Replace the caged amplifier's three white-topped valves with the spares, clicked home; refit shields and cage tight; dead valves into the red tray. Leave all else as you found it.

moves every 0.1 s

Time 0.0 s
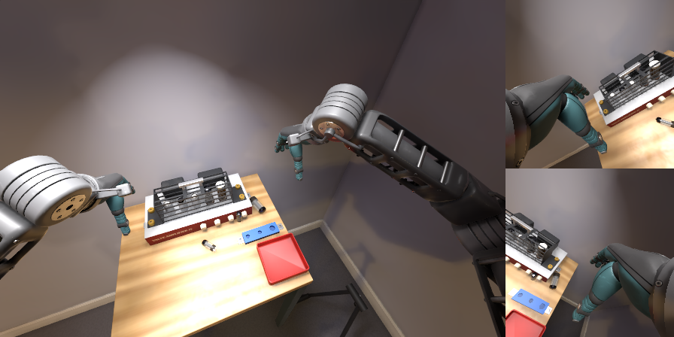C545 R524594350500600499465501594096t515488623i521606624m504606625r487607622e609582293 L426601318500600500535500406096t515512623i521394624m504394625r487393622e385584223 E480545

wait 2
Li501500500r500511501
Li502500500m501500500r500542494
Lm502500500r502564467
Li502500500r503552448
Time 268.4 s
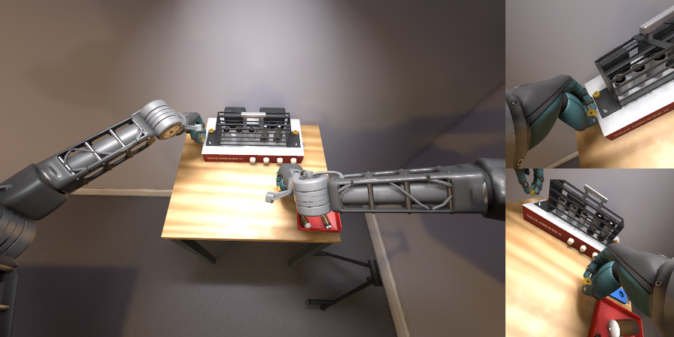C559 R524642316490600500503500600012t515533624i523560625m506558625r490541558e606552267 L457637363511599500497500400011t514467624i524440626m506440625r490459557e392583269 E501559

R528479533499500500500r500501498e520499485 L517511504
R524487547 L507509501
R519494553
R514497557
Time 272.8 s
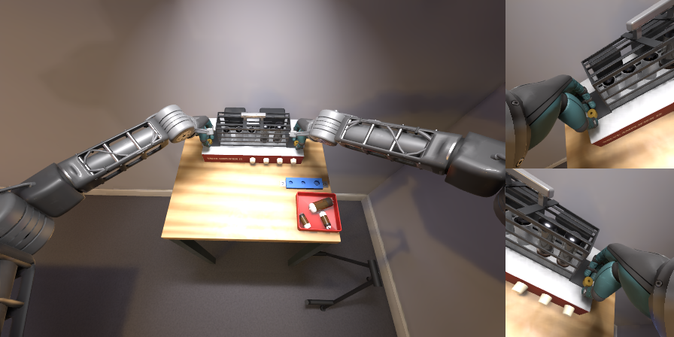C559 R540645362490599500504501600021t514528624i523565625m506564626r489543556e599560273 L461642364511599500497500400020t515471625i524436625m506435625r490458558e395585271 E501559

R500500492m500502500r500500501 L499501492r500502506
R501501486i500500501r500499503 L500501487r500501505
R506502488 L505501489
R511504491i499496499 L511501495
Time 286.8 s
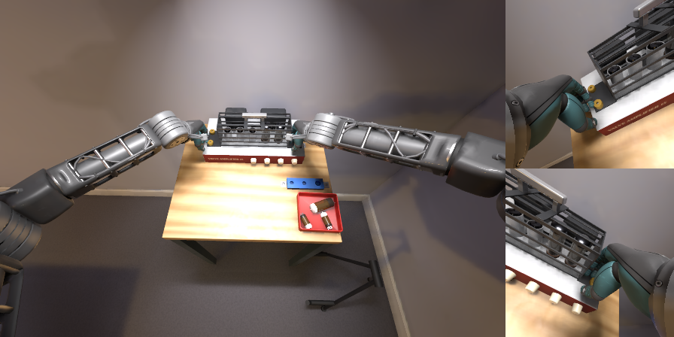C559 R537644359489599501504500600024t517530624i524566625m507573627r490540566e600559272 L457643361509600500499500400021t514470624i522434625m506435625r490460566e392585268 E501559

R518504494t498498500m499491498 L525498497
R522505495m498488497 L528498499
R522504494m498484496 L527499510
R522505496i499499500m498482495 L524499520i504503499
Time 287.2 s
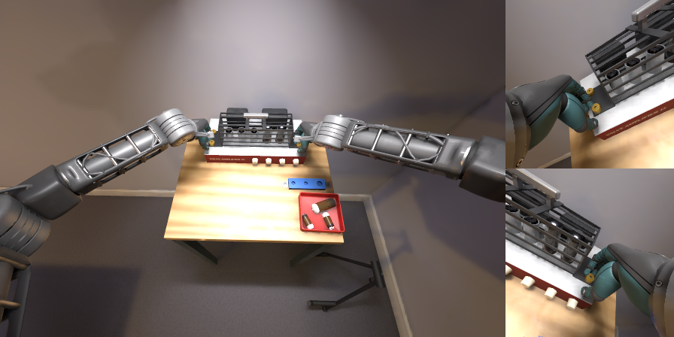C559 R541644358488599501503500600029t515528624i526569626m506576628r490540566e604559270 L462642363510600500499501400023t514472625i522432626m506435625r490460566e396585270 E501559

R517505511m499481494 L508502515i503504499
R503508522i496493499m500493497 L492502505i501500500
R487503519m500503501 L485502500
R486498509i500499500m501506502e486498507 L485501502i499499500
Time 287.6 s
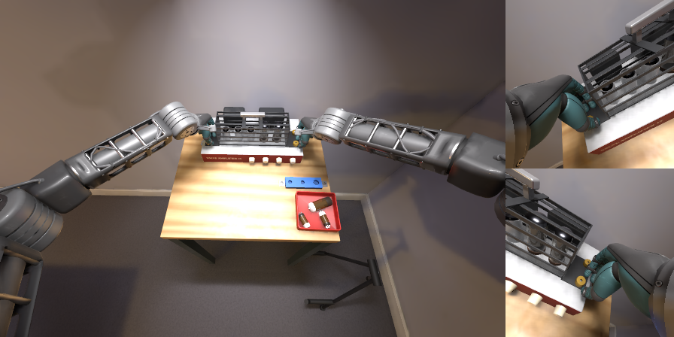C559 R543645364489599500504501600019t515528624i523564625m506560623r490540566e599561273 L463643367511599500497500400022t521472625i524435625m506435625r490460566e398586272 E501559

R488498502i500501500m500506502 L488502502
R486498502 Lt490498499m500499500
R488498502t503503500 Lt488498499
Rt504505500 Lt486497498
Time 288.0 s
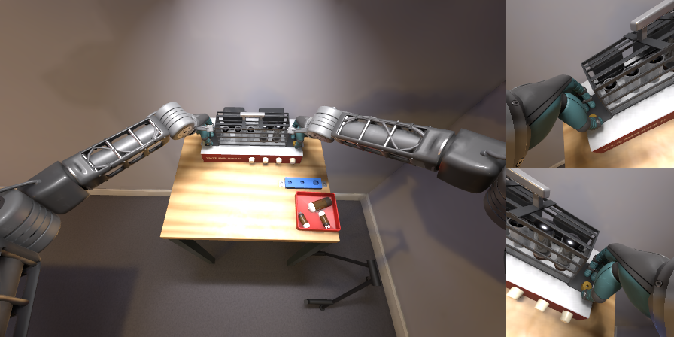C559 R539645365490600499504501600027t512523625i523565625m506565625r490540566e596561275 L461643367511599500497500400026t521476625i524435625m506435625r490460566e397586272 E501559

R495499502t505507500 Lt487494498
Rt505508499m501501501 Lt490491497
Rt502507499 L499499502
R498500502m501502501 L497500502t504499500
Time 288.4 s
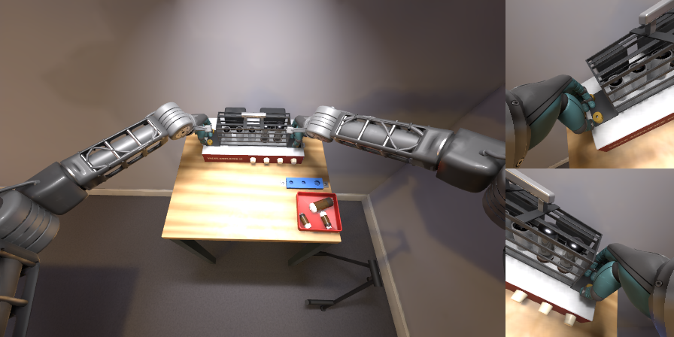C559 R538645365490599500504501600023t517526625i523565625m506564625r490540566e596561275 L459643368511599500497500400020t508470623i524435625m506435625r490460566e397586271 E501559

R495500502 L493500501t506502501
R495500489t499507498 L490500487t507502502
R499500475m500502501 L492501473
R506501476t498498500 L500501476
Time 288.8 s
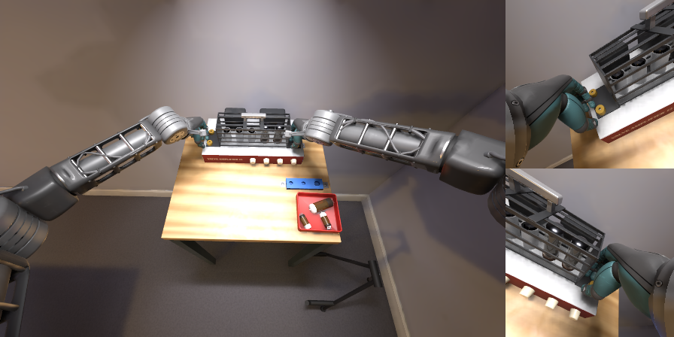C559 R537644360490599500504500600019t517533624i523565625m507568626r490540566e598560273 L456643363511599500497501400022t515472624i524435625m506434625r490460566e392586268 E501559

R512502488t498496501m499497499 L510500491e499497500
R516504495t499496501m499489497e509498495 L517499499
R520505495m498486496e509499495 L521499498
R521505494m498483495e509500495 L524498497i501502500
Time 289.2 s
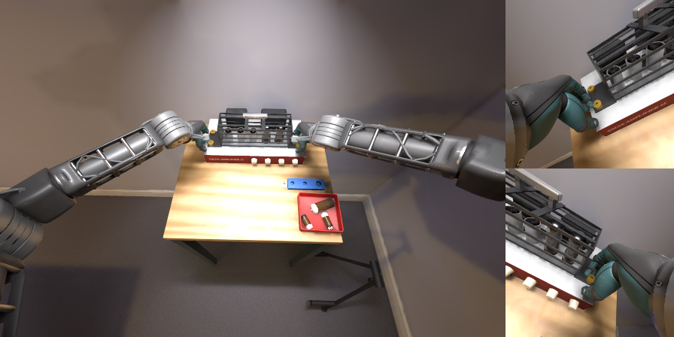C559 R540644358488599501503500600027t515529624i524566625m509577628r490540566e603559271 L458644361509600500499500400022t515472625i522433625m506434625r490460566e393585268 E501559

R523506497t500499500m497480494e508501495 L527498499i503502500
R517506510i499498500m498479493e495503503 L527499510i503502500
R509507522m499482493e482507511 L524499520i504504499
R500507518m500496498 L506502516
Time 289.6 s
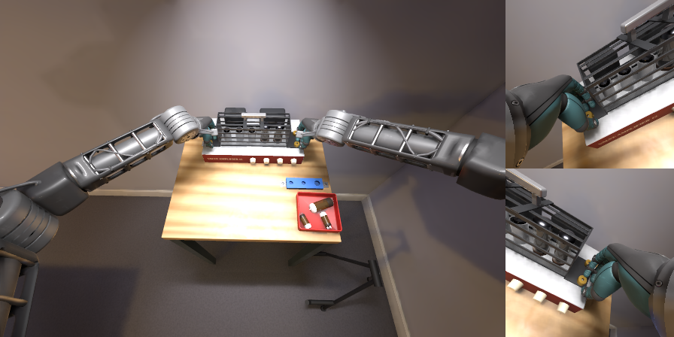C559 R544645363490599500504500600017t515528624i524564625m505557622r490540566e600560272 L464643365511599500498500400022t515472625i524435625m506434625r490460566e398585272 E501559

R486502507m501507503 L489500506i500501500
R483498501m501509504 L484501501i499499500
R487498501 L487502502t497500499
R490498503t505503500m500503501 L489501503t493499499
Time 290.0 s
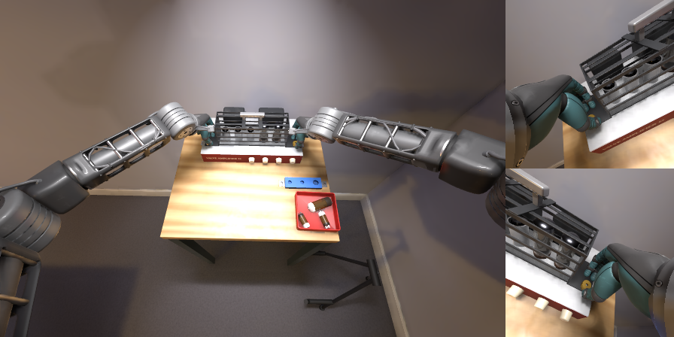C559 R540645364490599499504501600025t512525625i524565625m506564625r490540566e596561275 L462643367511599500497500400023t522473625i524435625m506435625r490460566e397585272 E501559

Lt490499499
Rt505506499m500502501 Lt488498499
Rt505507499 Lt486497499
R497499501t505508499 L492501501t485496499
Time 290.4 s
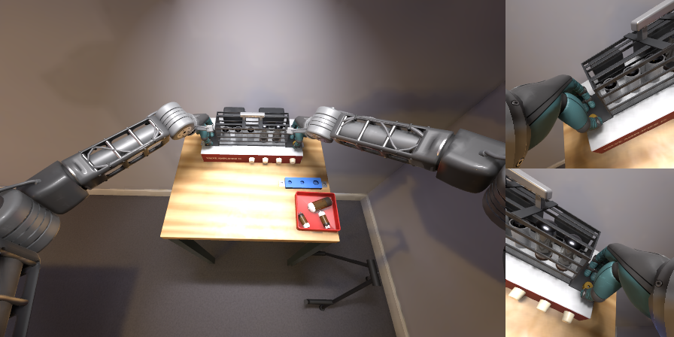C559 R539645364490599500504501600025t515524625i524565625m506564625r490540566e596561275 L461643367512599500497500400024t523474625i524435625m506435625r490460566e397585272 E501559

R499499497t503508498m500503501 L494501496t483496498
R502500492500498500500t501507498 L495501491500499501500t482495498
R503501492500492500500t499505499m500501500 L497501492500492501500t484495497
R503501495500486500500t498501500m500499500e509498495 L503500495500485500500t499498500
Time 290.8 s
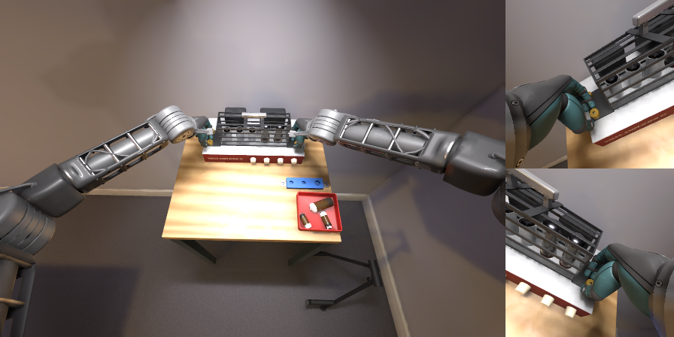C559 R539645362490599499499501600019t518532623i524565625m506567626r490540566e599560273 L460643364511599500502500400020t506470623i524435625m506434625r490460566e396586271 E501559

R503501498500483500500t497497501 L505501498500482500500t507501501
R502501500500482500500t498496501m500499500 L501501499500481500500t509502502
R500501500500481500500 L500500499500481500500t507502501
R500501500500483500500 L500500499500482500500
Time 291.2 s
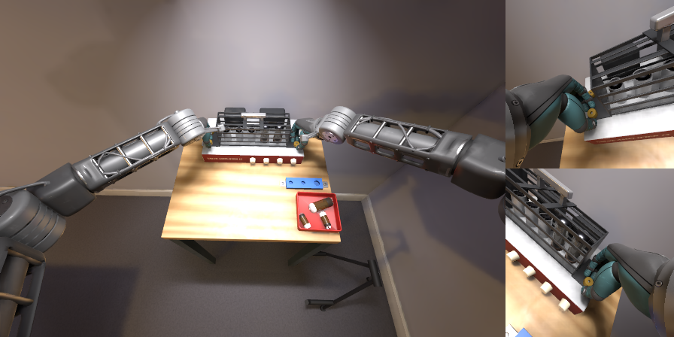C559 R540645361490599497474501596021t515529624i524565625m506565625r490540566e602562272 L461644364511599503529500404021t513471624i524435625m506434625r490460566e399587272 E501559

R500500500500489500500 L501500499500489501500
hold
L499500500
Rm501500500 L499500500500500500500
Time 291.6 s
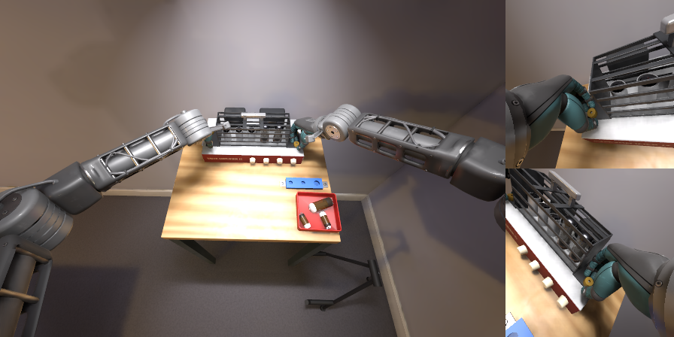C559 R540645361491599496464501593021t515529624i524565625m506565625r490540566e603564272 L461644364510599504538500408022t515472624i524435625m506434625r490460566e402587273 E501559

L500500500
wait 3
L500501500
Rm499501500
hold
hold
Rt500505500i500496500m500495500 Lt500495500i500504500m500505500
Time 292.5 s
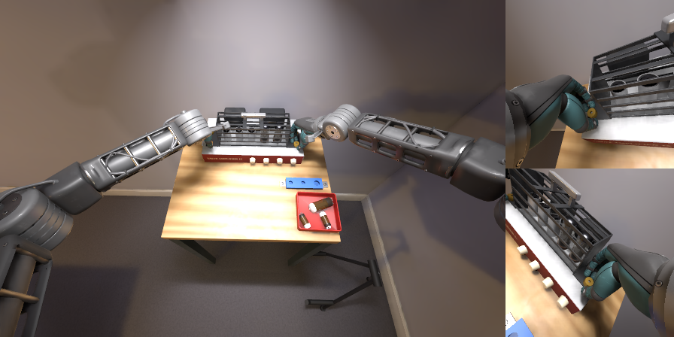C559 R540645361491599496464501593022t515529624i524565625m506566625r490540566e603564272 L461644364510599504538500408022t515472624i524435625m506434625r490460566e402587273 E501559

hold
Rt500505500i500495500m500495500 Li500504500
Rt500503499i500499500m500498499 Li500499500
Rt501515494i499494497m500492496r500501499 L501501499t502485495i499507498m500507497r500500498
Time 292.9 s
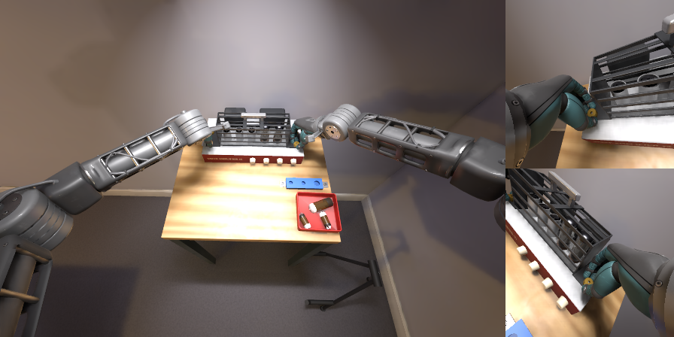C559 R540645362491599496464500593014t516533624i524561625m506563626r490540566e603564272 L461644364510599504538500408015t515468624i524437625m506439625r490460566e402587273 E501559

Rt503527488i498488495m499486493r500500497 Lt504470486i498515494m499514493r500500497
Rt504532484i497484493m499482491 Lt504467484i497518493m499516492
Rt504535482i497483493m499480490r500500497 Lt504475489i497514495m499512494r500500497
R501500500500504500500t504535480i497482492m499479489r500500497 L501500500500504500500t504476490i497514495r500500497e498497500
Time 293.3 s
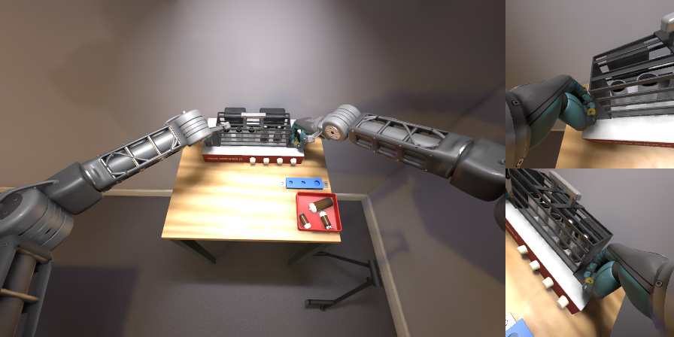C559 R540645361491599496465500594009t516536623i524559624m508562625r490540562e603564272 L461644364510599504538500407010t514464623i523438625m506440624r490460562e402587273 E501559

R502500501499511500500t504533482i497483493m498480490 L501499501500512500500t504477490e493495498
R502500500499517500500t502527488i497488496m496484493r500500497 L501499501500517500500t504478491i498513495m500511495r500500497
R502500499499519500500t502526489i497489496 L501499500500519499500t503479491
R502500499500519500500t504525489i498490496m497484493r500501497e498499501 L502499500500519499500m500509496r500499497
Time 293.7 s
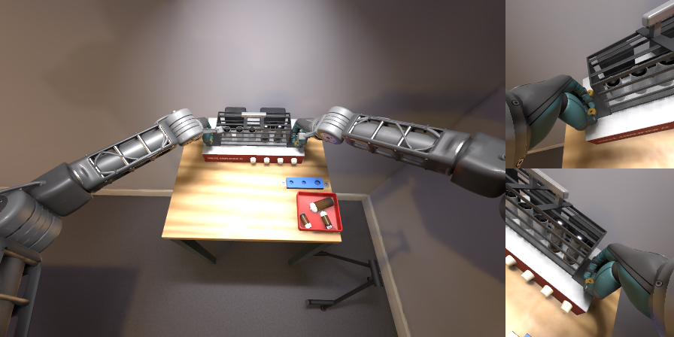C559 R540645362490599498488501599010t513536623i523558624m506563625r490540559e601560272 L461643364510599502515501401010t517465623i523437625m505441624r490459559e398586272 E501559

R503500499500520500500t506526489 L502500499500519499500t500480492r500499497
R503501498500520500500 L502500499500519500500t499478491i499514495
R502501498500518499500t507524490m499484493r500501499 L503500499500518500500t499475489i498517494m501510495r500499498
R503501498499517499500t508522491i498491497 L503500499499517499500t498472487i498518493m501511494
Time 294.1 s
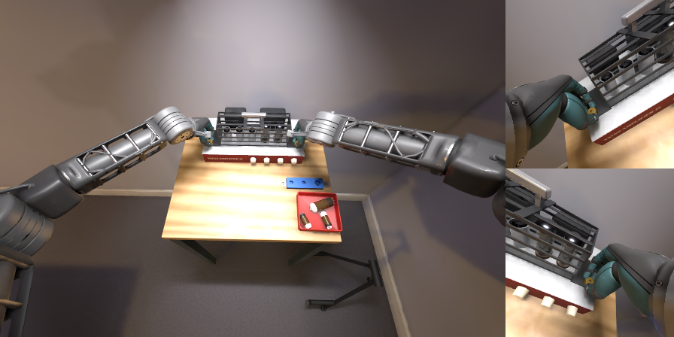C559 R540645361490599501514500599009t511537623i524558624m506564625r490542557e599561273 L461644364510600500488501401008t520463623i524437625m505442624r490458556e395586270 E501559

R503501498499516500500 L504500499499516499500t497472486i497519493m501512494r500498499
R503501498499515500500t510521492i498492497r499501499e491497504 L504499498500514499500m500511494
R504501498499514500500t511520492m499484493 L505499498500513499500t494473487m500510495
R504501498499513499500t512519492i497494497m499485493 L505499498499513499500t492475488
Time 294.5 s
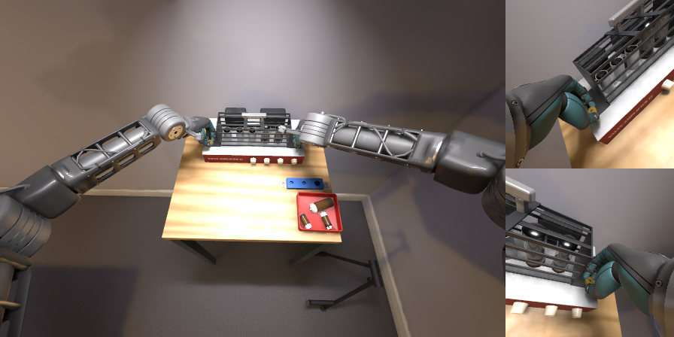C559 R540645361489599503534501594009t510537623i524557624m506564626r489543556e596560275 L461644364510600498469501405007t522463623i524437625m505443624r490456555e394586269 E501559

R504501498499512499500t512518493m499486494 L505499498499512499500
R505501498499511499500m499483493 L506499497500511499500t490477489i497519493m500508496
R506501497499510500500t504520491i498492496m499480490 L506499497500510499500t489478489i497518493m500507496e501496502
R506502496499508500500t501521490i498490496m499477489 L506499497499508499500t488479490m501506497e502497502
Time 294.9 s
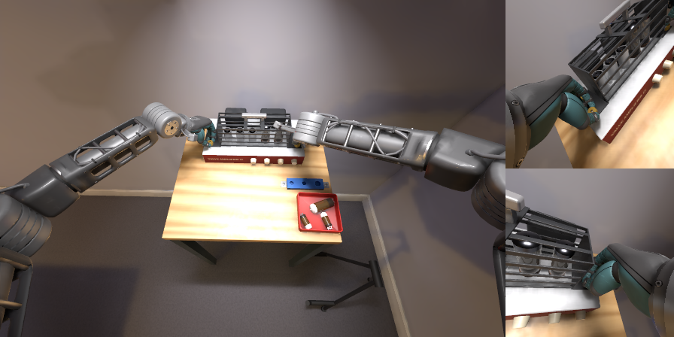C559 R539644362490599505546501589000t523546620i523555623m505564626r489543556e593561276 L461644364509600497456501410007t522463623i523436625m504444623r490456555e394586269 E501559

R506503495t496517491m500482492 Lt487479490
Rt497518490i498490496m500481491 Lt486479490
Rt497518491m500481492
Rt496516492i499490496m499482492 Lt496479491i498521493m500507497
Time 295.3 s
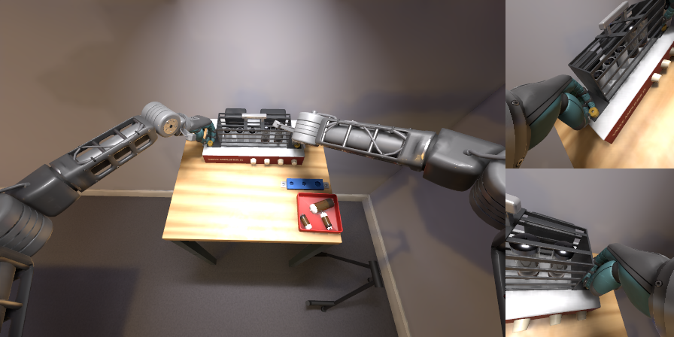C559 R539644362490599505548501588000t523546620i522555623m506563626r489543556e592561276 L460644364509600496455501411000t506455619i523437625m506445623r490456555e395586269 E501559

Rt496514494i499491497m500483493 Lt505489497i498521493
Rt495512495i499492498m499485494 Lt512486495i498515495m500508496
Rt497506498i499496499m499492497 Lt511488496i498513496m500506497r500501501
Rt499500500i499500500m499500500 Lt510498500i499506497m500499499r500502504
Rt500498499i499502499m500502499 Lt508511503i500499499m500492501r500502506
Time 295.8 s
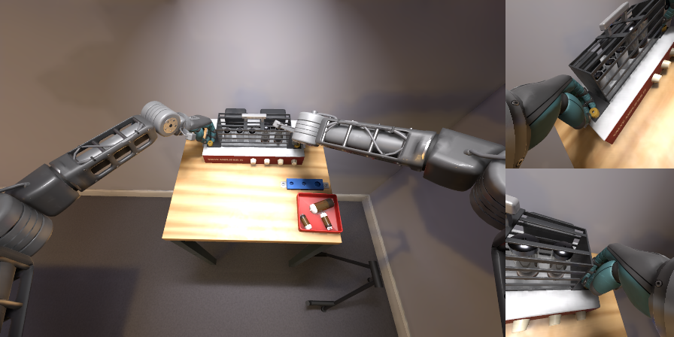C559 R539644362490599505548500588000t523545621i524556624m506564627r489543556e592561276 L460643364509600496455501411000t507456620i524437626m506445624r490458557e395586269 E501559

Rt499496499i500504499m500504499 Lt508516504i500497500m500490502r500503507
Rt500495500i500504499m500504499 Lt509517504i500498500m500490502r500502507
Lt507512503m500493502r500501505
Ri499502501m500500501 Lt502503501
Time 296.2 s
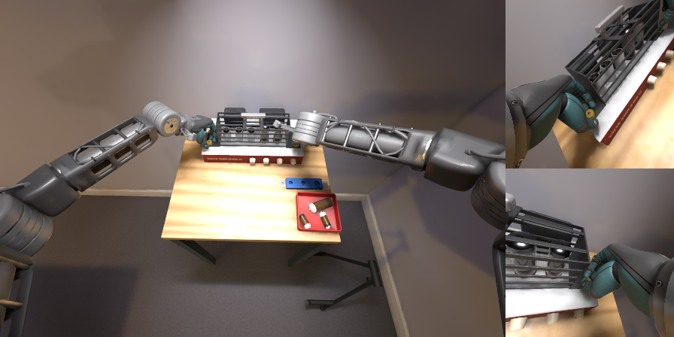C559 R540644361490599505548500588008t524541620i524560623m506569626r489543556e592560276 L462644363510599496454501411024t516473625i524435626m506434625r490460565e395586270 E501559

Rt498499501i499501501m500499500 Lt499499500
R501504497499497499500 L499501499500497500500t498497499
R501504498499490499500 L499501499500490500500
R501505498499484500500t498498501 L499501499500484501500m501499500
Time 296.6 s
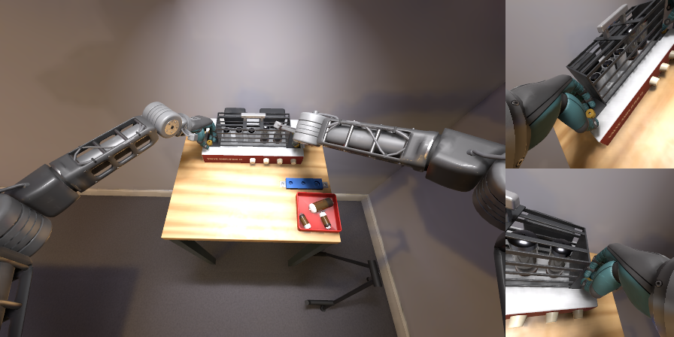C559 R540644361491599504543500590008t524541621i523561624m506568626r489543556e593560276 L462643363510599497460501409023t515472624i524435626m506433626r490460566e394586269 E501559

R501505498499480500500 L500501499500480501500m501500500
R501505498499478500500e512499494 L500502500500478500500
R501505498499477500500t497497500 L500502499500478500500m500501500
R501504498499477499500t496497501i500499499 L500502499499478500500m499501500
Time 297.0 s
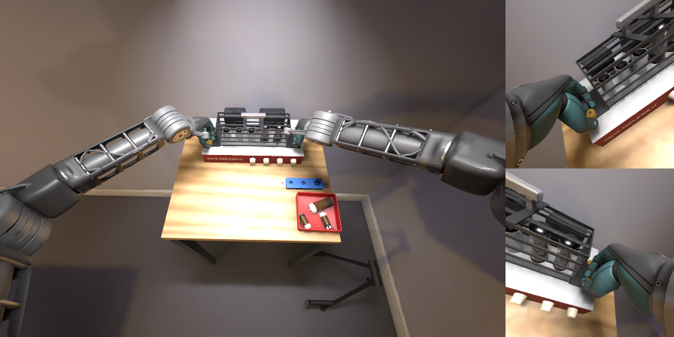C559 R540644362489599501515501599008t524542620i523562624m506568626r489543556e598560273 L461643364510599500489501401023t515472624i524435626m507433626r490460566e395585270 E501559

R501504498500477499500t496496501 L500502498499477500500m499501500e508499505
R500503499500477500500i500498499 L501502499500477500500m499501500
R501502499500477500500t498497501i500498499 L500502499500478500500
R501502500500479500500i500498500 L501501499500480500500m500501500
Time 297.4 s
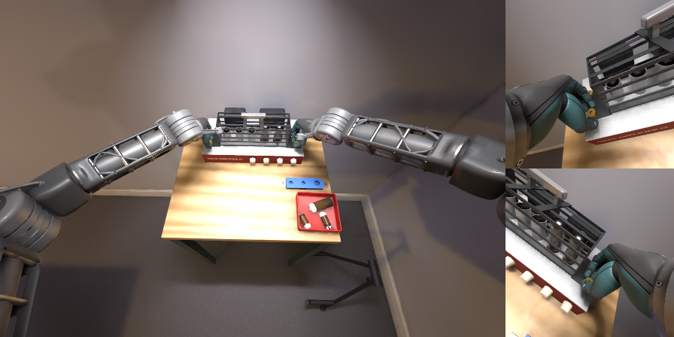C559 R540645361490599497482501598011t522539620i523562624m506568626r489543556e602562272 L461644364510599503521501402022t515472624i524435626m506434625r490460566e398586272 E501559

R501501501500482500500i500498500 L501501499499483500500
R501501500500487500500t498500500 L501501500499488500500
R502501500t499501500
L500501499500499500500
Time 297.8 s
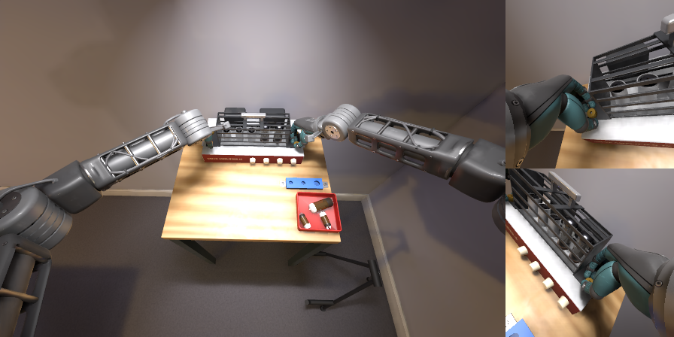C559 R540645361491599496465501593010t522539621i523561624m506568626r489543556e603565271 L461644364510599504538500408022t515472624i524435626m506435625r490460566e402587274 E501559

Rt499502499
hold
Rt492494503i500504501m500494499r501497510 Lt500495500i500506500m500504500
R501501500t492493504
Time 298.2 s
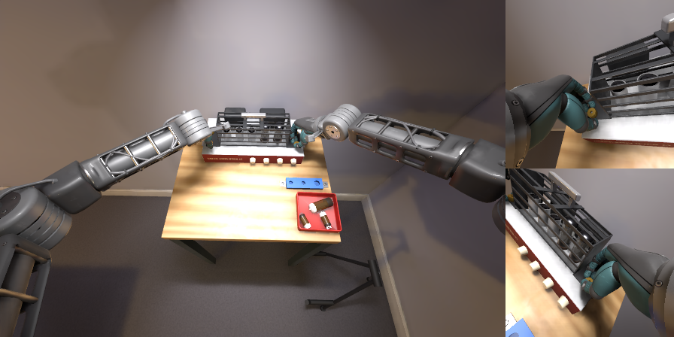C559 R540645361490599496464501593010t522539621i523562624m506567626r490542557e603565271 L461644364510599504538500408020t515471624i524436626m506436625r490460566e402587274 E501559

Rm500494499 Li500506500m500504500
Rt498503500i500499500m500497499 Lt500496500i499501499m500504500
Rt501517494i499491498m499491496r500501498 Lt501490497i498507497m500504498r500500499
Rt502518493m499490496r500500497 Lt503477491i497514495m499510495r500500497
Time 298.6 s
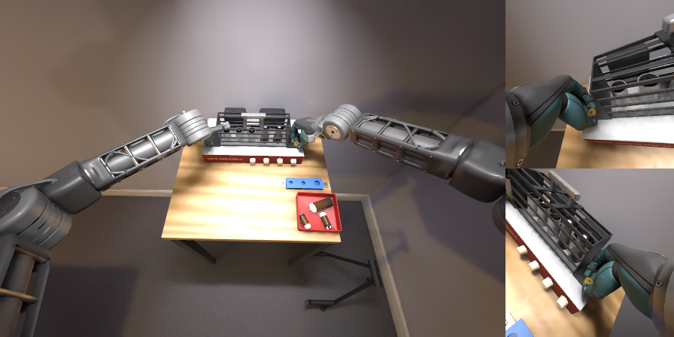C559 R540645361491599496464501593013t516535624i523562625m506563625r490540565e603565271 L461644364510599504538500408013t515467624i524438626m506439625r490460566e402587274 E501559

Rt501515494 Lt504468484i497520492m499515492
Rt501520492i499491497m500487495r500500497 L501500500t504470486m499514493r500500497
R501500500500504500500t502524490i499489496m499485493r500500497 L501500500500504500500t504477490i497517494m500511495r500500497
R502501501500511500500t502526489i498488496m499484493e495489502 L501499501500512500500t504480492i496514495m500510496
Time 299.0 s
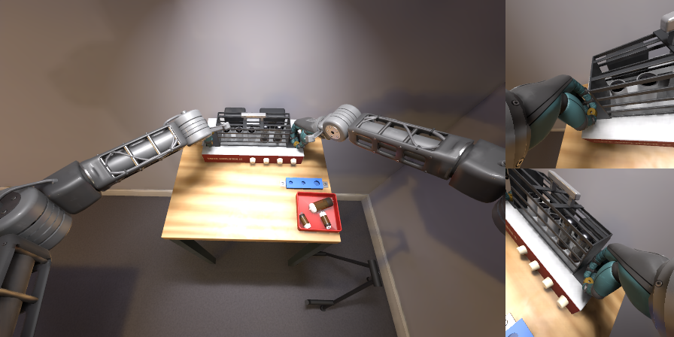C559 R540645361490599496466501594011t516536623i523560624m506563625r490540561e603565271 L461644364509599504536500407009t514464623i525439625m506440624r490460562e401587273 E501559

R502501501499517500500t502526488i498488496r500500497 L501499501500517499500t504481493r500500497
R502500500499519500500t503529487i498488496m500483493 L501499501500519499500t502482494i497514496m500508497r500500497e489495495
R502500500500520500500t505532484i498487495m500482492r500501497 L502499501500519500500t501483494i498513496m500507497
R501501500500520499500t506534482i498485494m500481491 L502499500500519500500t500481493i498514495r500499498
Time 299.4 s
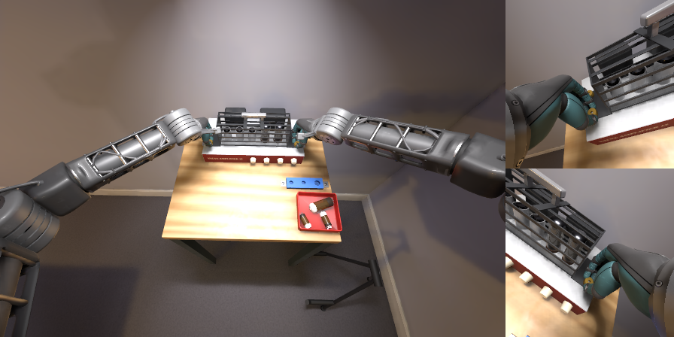C559 R540645362489599498491501600009t513536623i524559624m506562625r490540558e600560273 L461644364510599501511500401010t517466624i524439626m506442624r490460559e397585272 E501559

R501501500500519500500i497486494 L502499500500519499500t499480492r500499498
R501501500500518500500t507531485i497488495m498481491r500501499 L502500500500518499500
R501501500500517500500t508529487i497490496m497483493 L502499500500517500500t497481492r500499499
R502501500499516500500t510526488i498492496m498484493r500502499 L503499500500516500500
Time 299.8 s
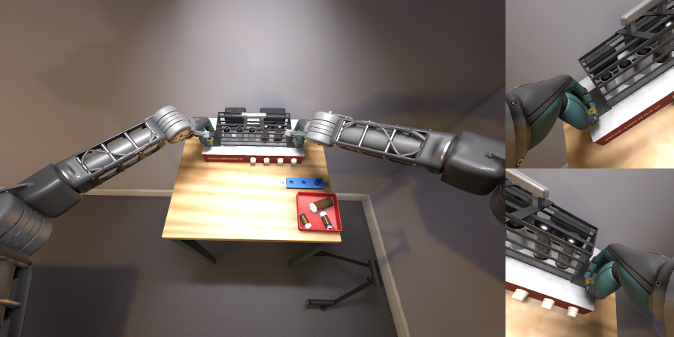C559 R540645362490599501514500599009t510537623i523557624m506563625r490542556e597560274 L461644364510599499488501401009t520465624i524438626m505443624r490459557e395585270 E501559

R503501500499514500500t512524490i498494497m500486494 L503499500500514499500t494481493i497515495r500498499
R503501500499513500500t512522491i498494498e491499504 L503499499500513499500
R503501499499513500500t513521491i498495498 L503499499499513499500t492481492
R503501499499513500500m499484493 L503499499499512500500t491482492i499514495m501504498
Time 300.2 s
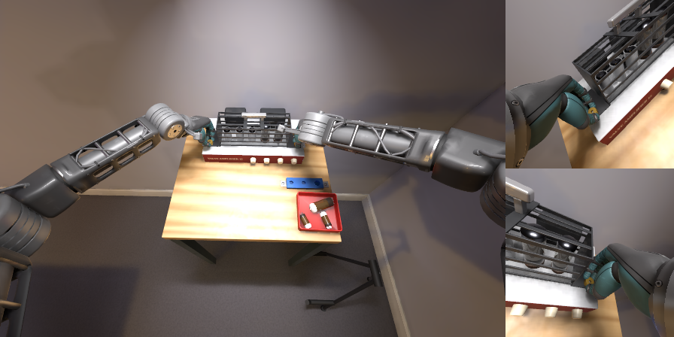C559 R539645362490599503535501594009t509537623i523557624m507564625r490543556e594559276 L461644364510599497467501406008t521464624i523437626m505444624r490457556e394586270 E501559

R504501499499511500500t515521492 L504499499500511500500t489483493m501503499
R504501499500510500500t515522491i498494498m499483493 L504499499500510499500t488484493i499513496m501502499
R504501499500508499500t514524490m498482492 L504499499500508499500i497515495
Rt505524489i498493497m498479491 Lt500486495i497517495m500502499
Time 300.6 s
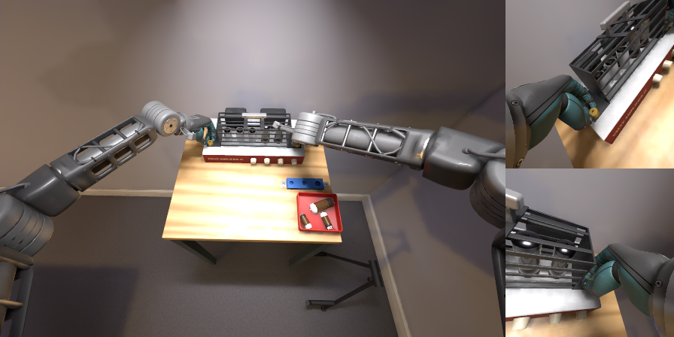C559 R539645362491599505547500588000t523545620i523556623m507563625r490543556e591560277 L460643365509600497455501411001t507458621i525438626m506445623r490457556e395586270 E501559

Rt496517492i499492497m499483493 Lt507494499m500502499
Rt494514493 Lt508495500m500503499
R503503495498501500500t494513494m500486494 Lt508495500i497512496
Rt494511495i499492497m499487494 Lt507497500i497510497m500501500
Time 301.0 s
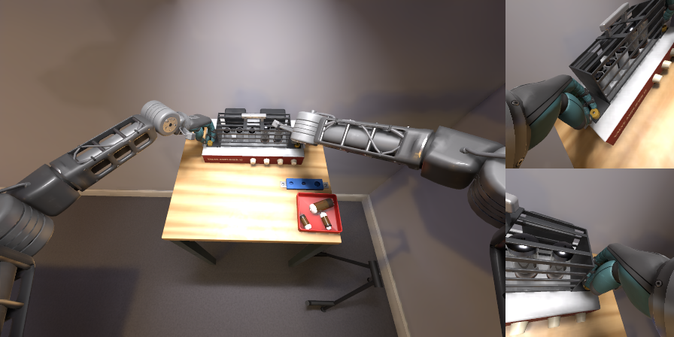C559 R540645363491599505549500587000t525547620i523557624m507560625r490543556e591560277 L460643365509600497454502411001t508459622i525440626m506446623r490457556e395586269 E501559

Rt493509497i499493498m499488495 Lt508500501i497509497m500499501
Rt494506498i499495499m499490496r500500501 Lt504500500i499505498m500499500
Rt492495501i500501500m499497498r500498504 Lt500499500i501501500m500500499
Rt491483503i500508500m500505499r500498508 Lt500501500i501498500m500498500
Rt490479504i500511501m500508500r499500507 Lt500504500i500496500m500496500
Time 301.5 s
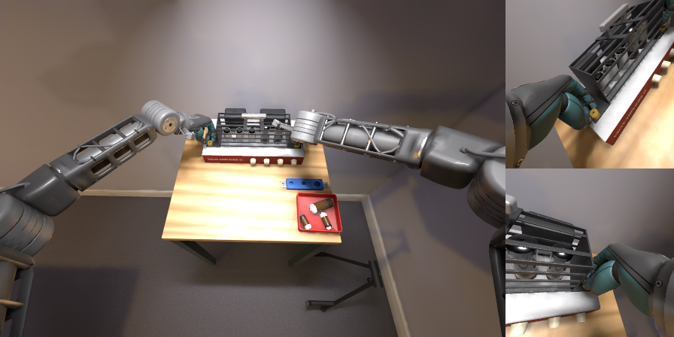C559 R540644363491599505549500587000t524546620i523559624m506561625r490541560e591560277 L460643365509600497454502411003t506460622i525438627m506445623r490457556e395586270 E501559

Rt489475505m500508500r500499506 Lt503512501i500490499m500489501r500501502
Rt489478503m500505500 Lt507515502i499492499m500486502r500502506
Rt496491501m500501500 Lt507511502i499496499m501484503r500503507
Rt500501500 Lm500492502r500502506
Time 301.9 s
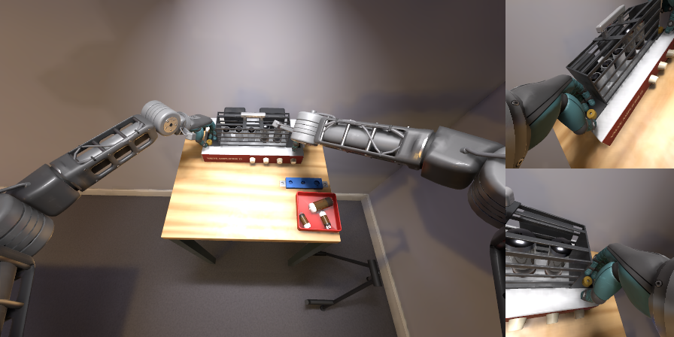C559 R540645362491600504549501587033t513520625i523568626m506569625r490540565e591560277 L461643364510599497454501411028t512474624i524430626m506432625r490459561e395586270 E501559

Rt502505500r500500501 Lt502501501i499502500m500499501r500501504
Lm500503500r500500503
R500493500500499500500 L500494499t501499500e499492502
R500481500500498500500t501501500e504488497 L500481499499499500500e497488501
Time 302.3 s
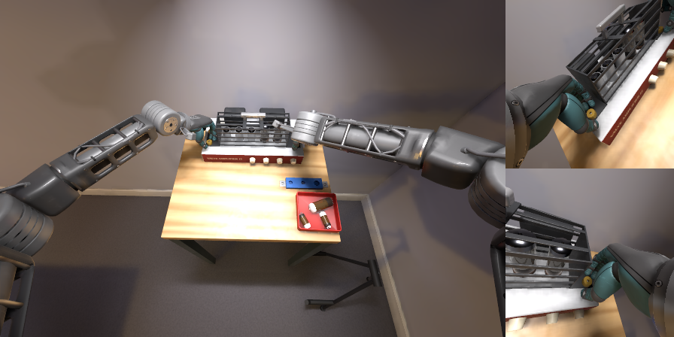C559 R540644361491600504548501587029t514525625i523568626m506568625r490540566e591559277 L461643364510599496454501411028t514475625i524432626m506431625r490460565e394585270 E501559

R502467496500493500500e514480491 L497467497499493500500t501500500
R506460489500484500500e528477483 L492460490500484500500
R510459481500477500500e538479476 L488459481500477500500
R513462475500474500500e542482470 L485462475500474500500
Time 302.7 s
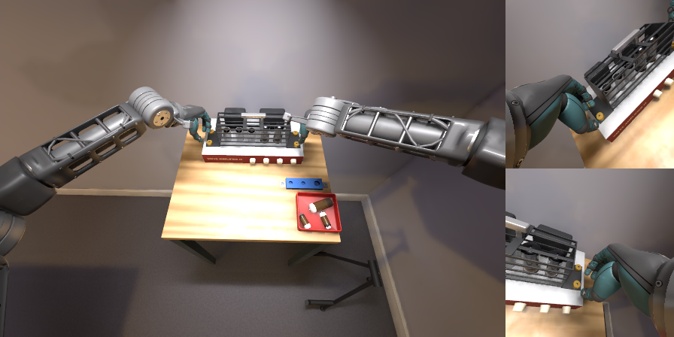C559 R542629357491600502530501595028t515525625i523568626m506568625r490540566e601551270 L458627360510599498472501404028t515475625i524432626m506431625r490460566e388578267 E501559

R512466476500477501500e537487471 L485466476500478500500
R510472481500483501500e527491477 L488472481500484500500
R506482488499490500500 L493482489499491500500
R503492495 L497492495
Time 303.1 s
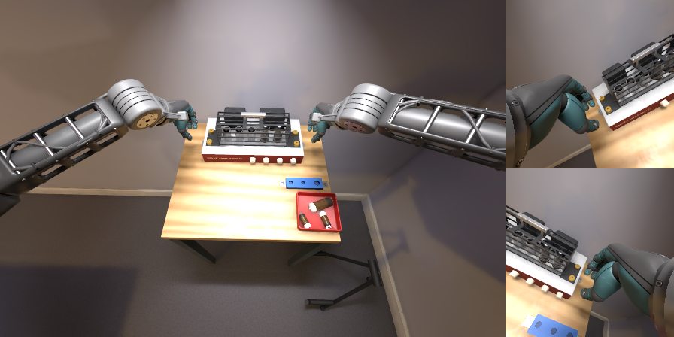C559 R546617350490599500505500600028t515525625i523568626m506568625r490540566e613546261 L454616352511599501496501400028t515475625i524432626m506431625r490460566e382572262 E501559

hold
R500500500
hold
hold
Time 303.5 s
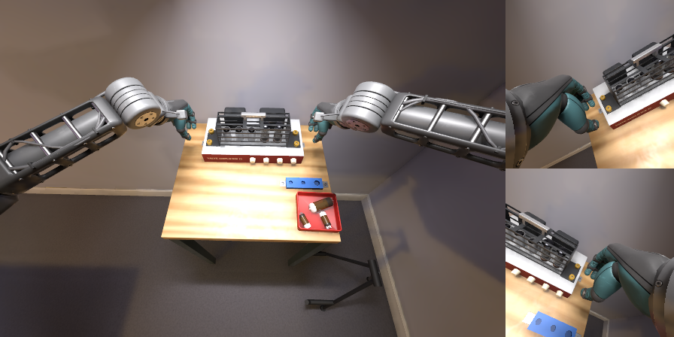C559 R547617349490599499504501600028t515525625i523568626m506568625r490540566e613546260 L453615351511599500497500400028t515475625i524432626m506431625r490460566e382572262 E501559

R500500500
hold
hold
hold
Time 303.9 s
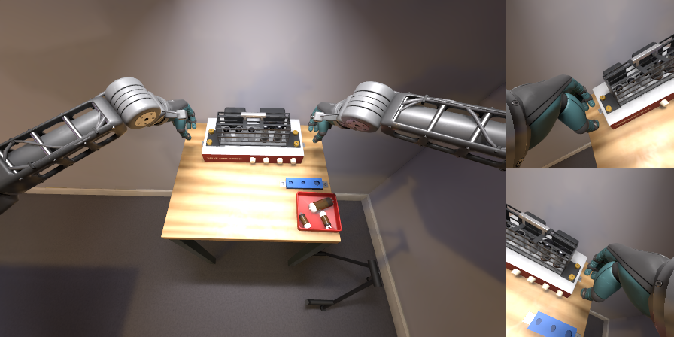C559 R547617349490599499504501600028t515525625i523568626m506568625r490540566e613546260 L453615351511599500497500400028t515475625i524432626m506431625r490460566e382572262 E501559

done
